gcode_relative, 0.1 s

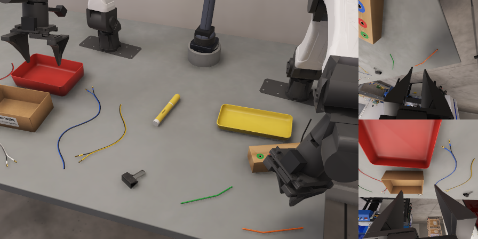R 340 -303 122, 39 7 -92, -35 93 -8, 75. L 466 356 74, 27 -36 -89, 65 75 -11, 27. Camera 952 354 673, -67 -31 -68, -41 91 -1

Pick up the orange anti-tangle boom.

T2 G91 G1 X3.9 Y7.8 Z-7.8 A0.1 B-2.2 C-4.3 S25.4
